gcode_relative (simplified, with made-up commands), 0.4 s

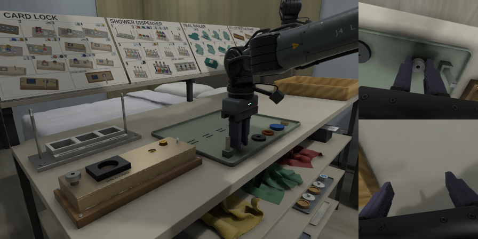R 428 -346 221, 0 0 -100, 0 100 0, 94. L 272 273 28, 0 -1 -100, 0 100 -1, 24. Base. Camera -42 778 271, 70 -65 -29, -69 -73 -3

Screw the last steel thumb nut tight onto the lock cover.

T2 G91 G1 X1.0 Y3.1 Z32.5 A-0.1 B0.0 C0.5 S16.0
